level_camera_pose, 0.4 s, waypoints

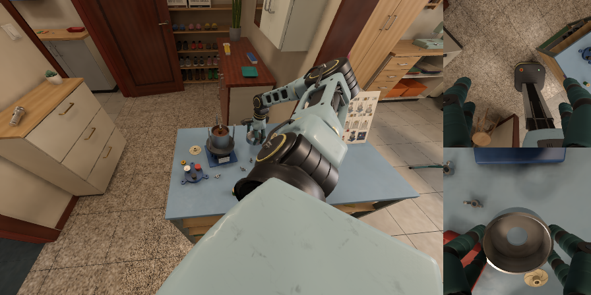R 181 594 579, 0 100 -1, -25 1 97, 74, tips 19 -45 131, 19 45 131, -19 46 131, -19 -45 131. L -425 137 -17, 0 100 0, 55 0 84, 112, tips 19 66 131, 19 -66 131, -19 -66 131, -19 66 131. Base. Head -57 50. Camera 697, 0 77 64, 100 0 0
R545648395500600499475501597074t500500500i500500500m500500500r500500500 L394534246500600500555500584112t500500500i500500500m500500500r500500500 B500500500 E500500

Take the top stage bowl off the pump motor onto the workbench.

R546666394501600500474500596060t500522498i501467495m501465494r501533495
